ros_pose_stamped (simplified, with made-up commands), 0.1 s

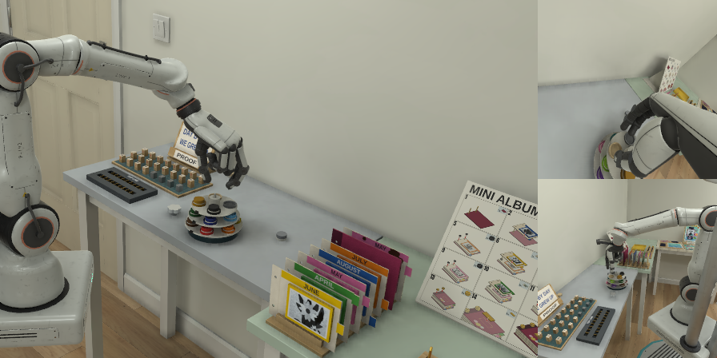R 509 220 937, 1 3 -100, 93 -37 0, 43, tips 21 34 177, 34 99 179, 9 98 178, -14 57 94, -30 55 85. Base. Camera 333 -1245 1595, 19 90 -40, 98 -17 8
pose: {position: {x: 0.5089, y: 0.2198, z: 0.9367}, orientation: {x: -0.829, y: -0.559, z: -0.012, w: 0.010}}
gripper: {position: 0.0431}
thumb: {thumb_x: 0.0209, thumb_y: 0.0342, thumb_z: 0.1770}
index: {index_x: 0.0342, index_y: 0.0988, index_z: 0.1787}
middle: {middle_x: 0.0086, middle_y: 0.0984, middle_z: 0.1780}
ring: {ring_x: -0.0139, ring_y: 0.0567, ring_z: 0.0942}
little: {little_x: -0.0300, little_y: 0.0555, little_z: 0.0848}
base: {forward: 0.0000, left: 0.0000, turn_left: 0.000}

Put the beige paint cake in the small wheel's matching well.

pose: {position: {x: 0.5091, y: 0.2199, z: 0.9366}, orientation: {x: -0.829, y: -0.559, z: -0.013, w: 0.010}}
gripper: {position: 0.0573}
thumb: {thumb_x: 0.0209, thumb_y: 0.0147, thumb_z: 0.1790}
index: {index_x: 0.0297, index_y: 0.1220, index_z: 0.1807}
middle: {middle_x: 0.0071, middle_y: 0.0763, middle_z: 0.1579}
little: {little_x: -0.0296, little_y: 0.0555, little_z: 0.0850}
